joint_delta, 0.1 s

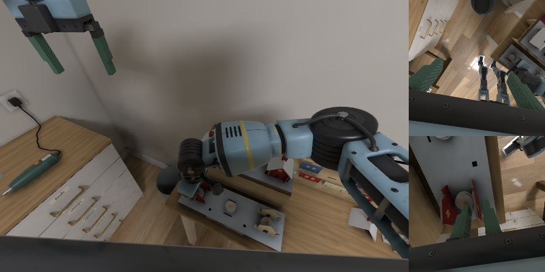R joints 97 4 -108 94 -98 72 24, 372 48 875, 0 1 -100, -93 37 1, 20. L joints -17 145 41 88 135 -87 31, 471 287 1261, 0 0 -100, 0 -100 0, 110. Torso joints 490. Base. Camera 129 4 1415, 69 3 -72, 5 -100 0

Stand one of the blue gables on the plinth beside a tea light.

R517505514515515515503500 B500500500
